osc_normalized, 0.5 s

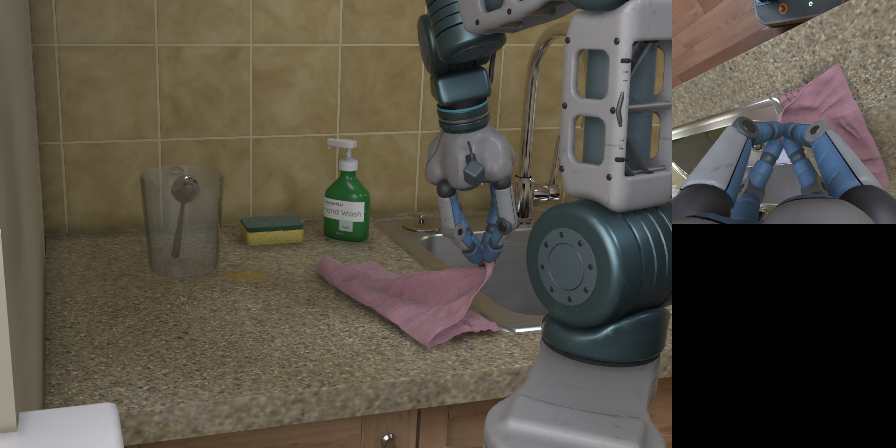R 56 -444 1021, -21 -12 -97, 64 -77 -4, 4, tips 0 -13 158, 10 0 159, 0 10 159, -13 0 159. Camera 263 616 1355, -2 -96 -28, -100 2 3

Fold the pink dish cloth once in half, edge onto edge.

[0.105, 0.040, 0.039, 0.051, -0.006, 0.191, 1.00, 0.000, 0.000, 0.000, 0.000, 0.000, 0.000, 0.000, 0.000, 0.000, 0.000, 0.000, 0.000]
